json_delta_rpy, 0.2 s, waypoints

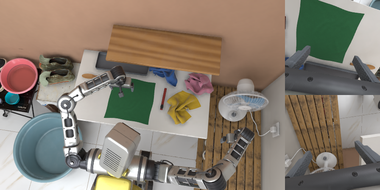R 277 -599 892, 0 0 -100, -10 100 0, 107. L 465 55 975, 0 0 -100, -5 100 0, 106. Base. Camera -19 -168 2320, 32 7 -94, 16 -99 -2

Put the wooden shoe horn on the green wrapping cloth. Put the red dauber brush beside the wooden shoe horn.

{"right": {"position": {"x": 8.4, "y": 20.7, "z": 1.7}, "rotation": {"roll": 0.0, "pitch": 0.0, "yaw": 7.1}, "grip": 0.95}, "left": {"position": {"x": 0.8, "y": 19.6, "z": -3.8}, "rotation": {"roll": 0.0, "pitch": 0.0, "yaw": 3.9}}}
